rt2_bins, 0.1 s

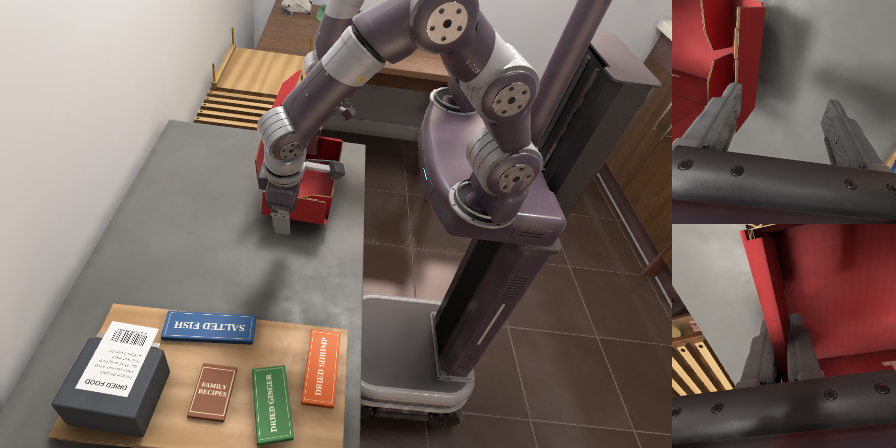R 406 -141 919, 0 -2 -100, 8 100 -2, 13. L 432 207 1019, -3 -27 -96, 8 96 -28, 78. Base. Camera 376 850 1636, -5 -71 -71, -99 -5 11

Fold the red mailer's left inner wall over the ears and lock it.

0 128 128 128 128 128 128 236 127 123 113 128 128 128 93 128 128 128
